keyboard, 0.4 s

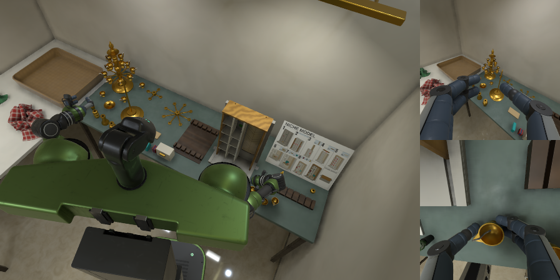R 347 1449 639, -11 99 11, 90 14 -41, 31, tips 0 -26 145, 12 18 146, -12 26 147. L -512 901 796, -12 35 93, 99 1 13, 34, tips 0 26 145, 12 -25 147, -12 -25 146. Base. Camera 2276, 5 83 56, 100 -6 0

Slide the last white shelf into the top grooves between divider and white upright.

R> z23 thumb 0 -9 0 index 0 14 0 middle 0 8 0 L> x1
